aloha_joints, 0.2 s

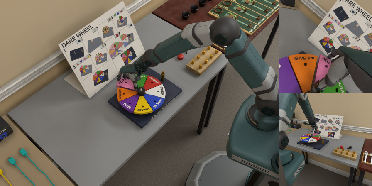R joints -1 37 102 6 13, 666 38 69, -2 13 -99, 99 -15 -4, 61, tips 15 -4 125, 15 100 125, 7 45 62. Torso joints 566. Base. Camera 158 861 1224, 29 -55 -78, -88 -47 -1
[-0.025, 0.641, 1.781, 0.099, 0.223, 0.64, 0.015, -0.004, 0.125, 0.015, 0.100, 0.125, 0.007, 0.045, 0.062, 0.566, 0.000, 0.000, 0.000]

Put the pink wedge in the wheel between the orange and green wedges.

[-0.026, 0.641, 1.780, 0.100, 0.223, 0.49, 0.016, 0.009, 0.127, 0.015, 0.089, 0.128, 0.007, 0.045, 0.062, 0.566, 0.000, 0.000, 0.000]
